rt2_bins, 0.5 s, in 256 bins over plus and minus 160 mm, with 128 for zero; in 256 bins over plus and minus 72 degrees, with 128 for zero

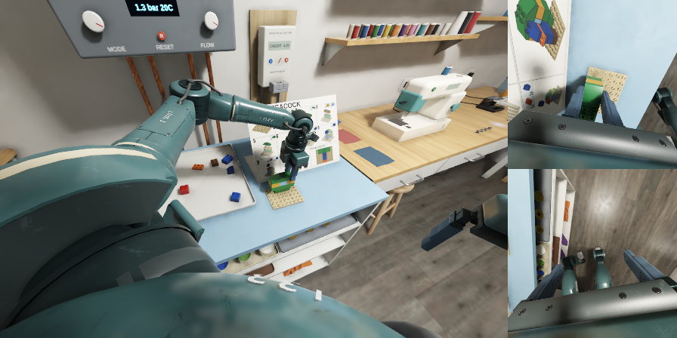R 394 -135 1008, 0 0 -100, 0 -100 0, 110. L 518 270 859, 0 0 -100, -49 -87 0, 31. Base. Head 43 42. Camera 91 57 1299, 54 51 -67, 68 -73 0

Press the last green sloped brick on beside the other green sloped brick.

0 128 128 128 128 128 128 0 127 127 129 128 128 128 149 128 128 128 128 128
